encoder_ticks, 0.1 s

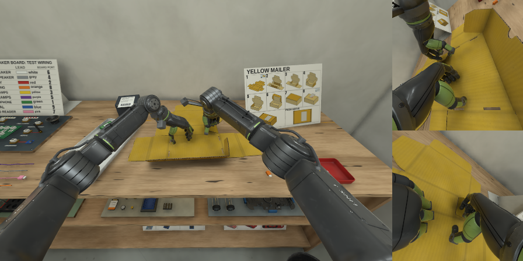R joints 78 3 -66 46 44 -78 49, 669 -50 26, -14 2 -99, 98 -16 -14, 28, tips 16 16 107, 16 75 106, 6 44 74, -10 40 66, -21 39 59. L joints 70 18 -56 58 81 -71 -38, 616 68 17, 1 0 -100, -39 92 0, 52, tips 15 -14 124, 21 -81 125, 4 -81 125, -12 -81 122, -27 -83 109. Torso joints 302. Base. Head 0 39. Camera 104 0 482, 78 0 -63, 0 -100 0
2938,2084,1293,2567,2548,1159,2601,28,16,16,107,16,75,106,6,44,74,-10,40,66,-21,39,59,2843,2256,1409,2708,2968,1239,1614,52,15,-14,124,21,-81,125,4,-81,125,-12,-81,122,-27,-83,109,302,0,0,2048,2049,2491

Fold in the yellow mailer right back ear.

2934,2068,1265,2539,2561,1191,2602,29,16,16,106,16,76,107,6,44,75,-10,40,66,-21,39,60,2829,2251,1397,2693,2960,1241,1606,52,16,-15,125,22,-81,126,3,-81,127,-12,-81,122,-27,-83,109,301,0,0,2048,2050,2493
